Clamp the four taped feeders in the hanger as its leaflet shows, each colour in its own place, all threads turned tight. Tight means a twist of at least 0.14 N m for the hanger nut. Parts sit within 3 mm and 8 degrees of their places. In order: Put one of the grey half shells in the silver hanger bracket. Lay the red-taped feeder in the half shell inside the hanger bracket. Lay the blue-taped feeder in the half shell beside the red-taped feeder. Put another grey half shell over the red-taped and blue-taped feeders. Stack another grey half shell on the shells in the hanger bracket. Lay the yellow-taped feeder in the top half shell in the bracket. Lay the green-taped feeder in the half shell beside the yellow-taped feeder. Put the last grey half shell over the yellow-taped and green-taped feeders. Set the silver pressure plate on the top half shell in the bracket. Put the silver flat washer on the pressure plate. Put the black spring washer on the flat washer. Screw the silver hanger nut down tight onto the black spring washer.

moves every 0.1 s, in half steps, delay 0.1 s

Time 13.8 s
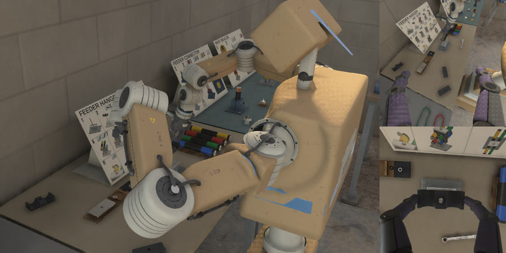C525 R492692613473595514546501589086t500445646i500548647e557604622 L478622496506563577600498494126t500575646i500426647e494602396

R504540502
R504538502497498501500
R504534500
R504522502499500502500
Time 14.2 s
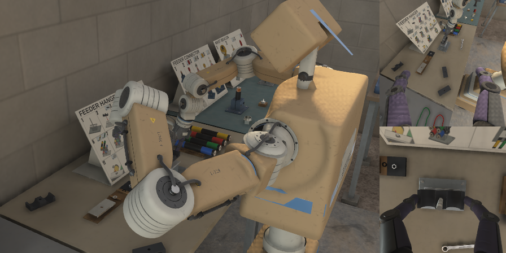C525 R492702613472595511545503589086t500445646i500548647e557610622 L478622496506563577600498494126t500575646i500426647e494602396

R504510500
R504502502499504502500
R503500499499506502500
R503498499500506500500
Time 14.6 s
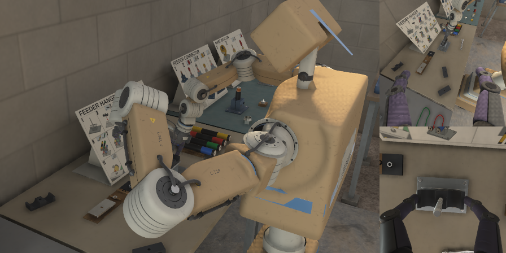C525 R492705613471595511546504589086t500445646i500548647e557612622 L478622496506563577600498494126t500575646i500426647e494602396

R503498499500504500500
R504500502
R504500500503498499500
R504502500505496498500
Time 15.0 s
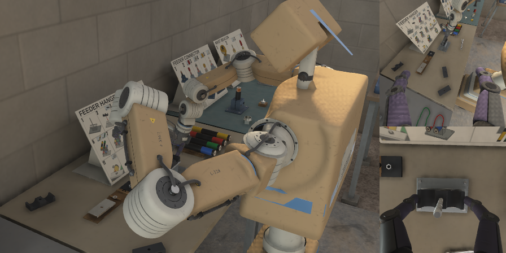C525 R492705613471595512548504587086t500445646i500548647e557613622 L477622496506563577600498494126t500575646i500426647e494602396

R503502499506498496500
hold
R503498499503500499500
hold
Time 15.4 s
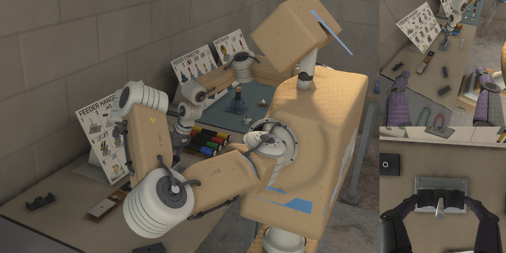C525 R492706613473595515547500588086t500445646i500548647e555613620 L478622496506563577600498494126t500575646i500426647e494602396

hold
hold
hold
R503496499
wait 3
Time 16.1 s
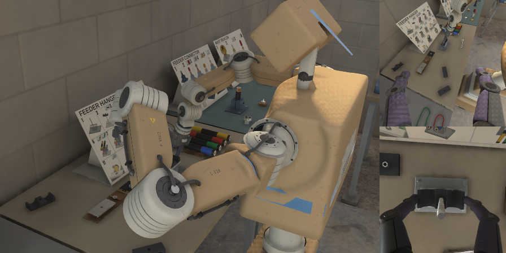C525 R492706613473595515547499588086t500445646i500548647e555613620 L478622496506563577600498494126t500575646i500426647e494602396

Rt500510500i500486499
Rt500501500i500500501
R503498499t500498500i500502500
Rt500496500i500504500
Rt500490500i500511500
Rt500490500i500514500
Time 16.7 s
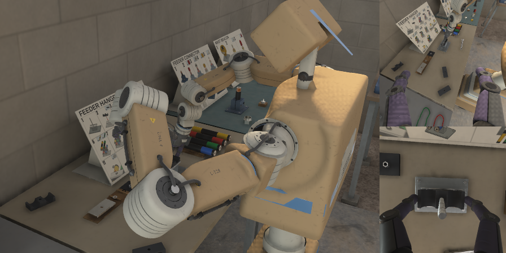C525 R492706613473595515547499588092t500443646i500551647e555613620 L478622496506563577600498494126t500575646i500426647e494602396

Rt500496500i500510500
Rt500501500
hold
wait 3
R504480502t500513500i500489499
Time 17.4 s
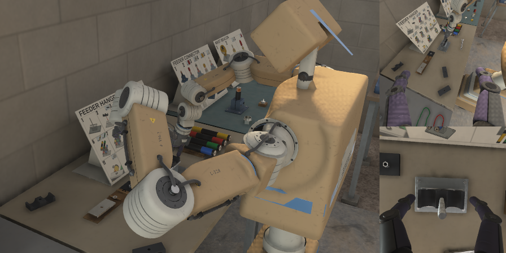C525 R492706613473595515547499588109t500437646i500563647e555613620 L478622496506563577600498494126t500575646i500426647e494602396

R508462502
R535452502t500511500i500489500
R564452505t500505500i500488500
R583462526t500503500i500487500
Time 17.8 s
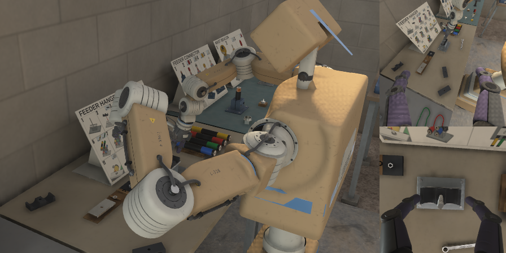C525 R494700613473595515547499588087t500449646i500552646e557609622 L477622496506563577600498494126t500575646i500426647e494602396

R589478551t500504500i500488500
R584492569500500500500t500506500i500488500
R577498579499500502500t500508500i500488500
R571504587t500508500i500488500e586498543
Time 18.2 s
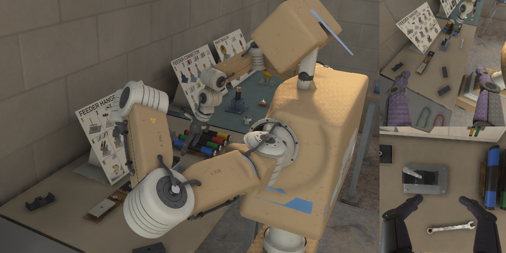C525 R511695621472595516547499588069t500453646i500539647e573605634 L478622496506563577600498494126t500575646i500426647e494602396

R564508587t500509500i500494500
R557510591502500501500t500512500i500495500
R556512595t500512500i500496500
R548512597501502503500t500501500
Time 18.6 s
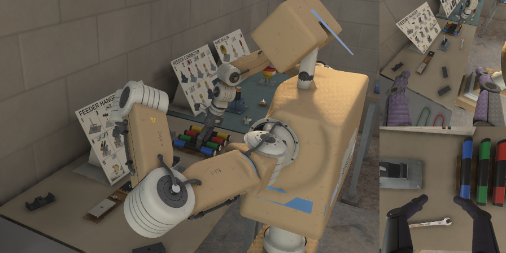C525 R524697640471595515547500588048t500464646i500529647e591605642 L478622496506563577600498494126t500575646i500426647e494602396

R542512599t500505499i500488498
R535514600501500503500i500497499
R530514602t500510498i500490497
R521514597t500502501i500505501
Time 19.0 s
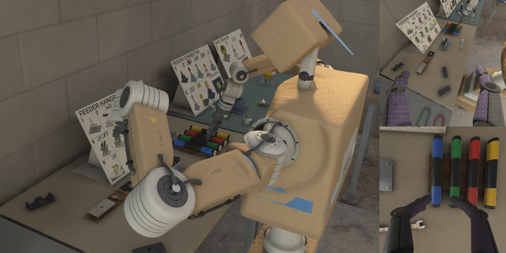C525 R533700660470594516547500588033t500472646i500521646e602608644 L478622496506563577600498494126t500575646i500426647e494602396

R513512591t500500501
R506512568504500502500
R501510543
R502504519
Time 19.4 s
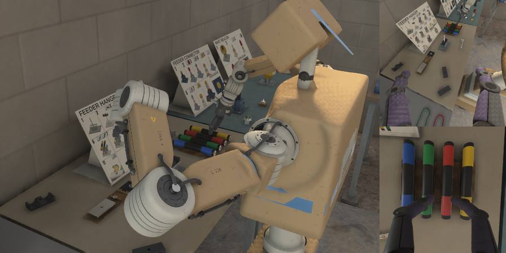C525 R536704679469594516547500588034t500474646i500524646e600611644 L478622496506563577600498494126t500575646i500426647e493602396

hold
hold
hold
hold
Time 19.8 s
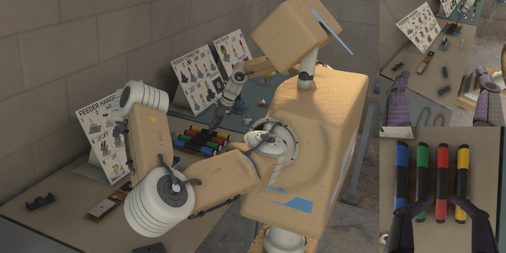C525 R536705682469594517547500588035t500474646i500525647e599612644 L478622496506563577600498494126t500575646i500426647e494602396

R501498498
R501506498
R501520498
R499532497
R499538497
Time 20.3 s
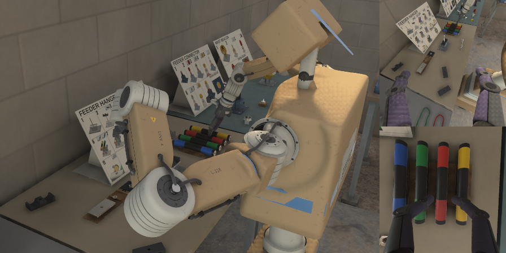C525 R536707682469594517547500588035t500474646i500525647e598613644 L478622496506563577600498494126t500575646i500426647e494602396

R502534496
R502522496
R503510499
R503502499
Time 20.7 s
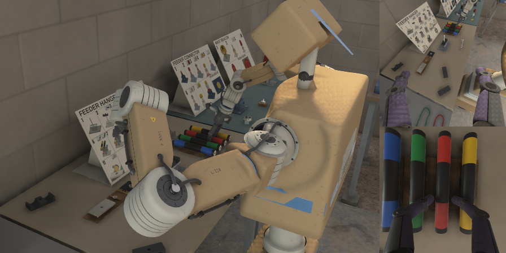C525 R535714682469594517547500588035t500474646i500525647e596617643 L478622496506563577600498494126t500575646i500426647e494602396

hold
hold
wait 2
R500496496
hold
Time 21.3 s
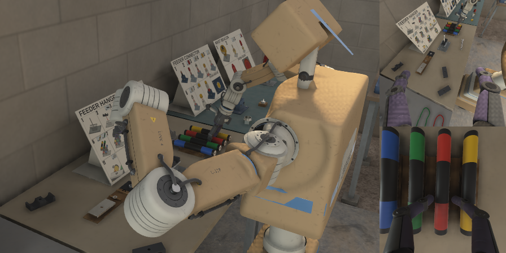C525 R536715682469594517547500588035t500474646i500525647e596618643 L478622496506563577600498494126t500575646i500426647e494602396

hold
hold
Rt500505500i500495500
hold
Rt500505500i500495500
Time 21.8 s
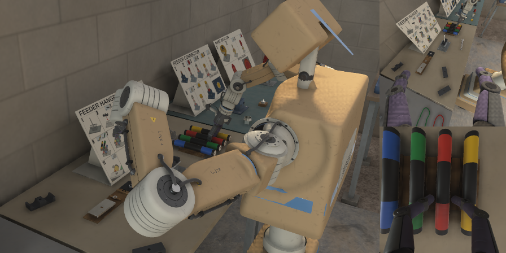C525 R535715681469594517547500588031t500476646i500524647e596618643 L478622496506563577600498494126t500575646i500426647e494602396

Rt500505500i500495500
Rt500505500i500495500
Rt500505498i500492497
Rt500515494i500477490
Rt500525487i500463479
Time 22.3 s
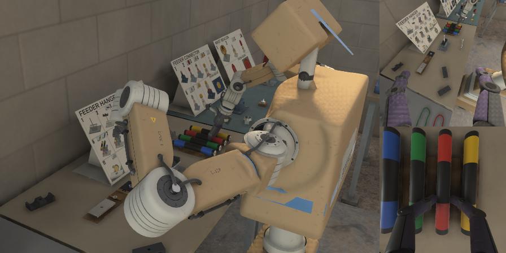C525 R535715681469594517547500588023t500481646i500520647e596618643 L478622496506563577600498494126t500575646i500426647e494602396

R503488499t500527485i500461477
R503470499t500528486i500461478
R500450496
R497436487t500526487
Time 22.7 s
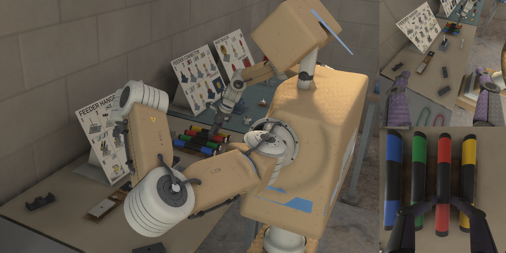C525 R535711681469594517547500588020t500482645i500518646e597616643 L478622496506563577600498494126t500575646i500426647e494602396

R488428470
R478422446e506454501 Le496500503
R466426429
R459430417499500502500
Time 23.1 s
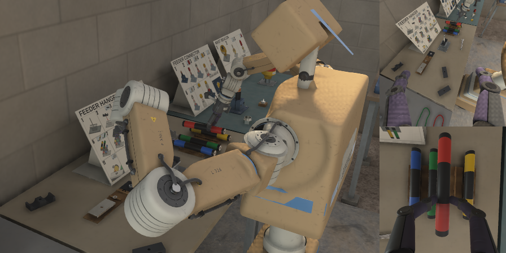C525 R532697674469593517547500588020t500482645i500518646e600608644 L478622496506563577600498494126t500575646i500426647e494602396

R459442412
R457446407
R456452404500500500500
R454456404501500503500
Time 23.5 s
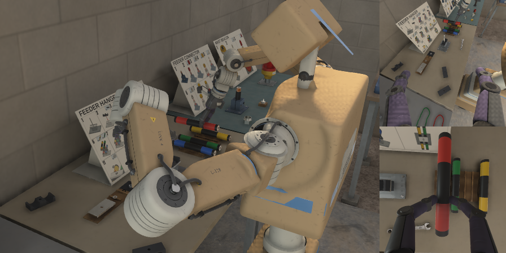C525 R523685656468593517547500588020t500482645i500518646e597602643 L478622496506563577600498494126t500575646i500426647e493602396

R454462404
R455464402e433472473
R455470402500500500500e427472466 Le500494500
R454474399e422474459
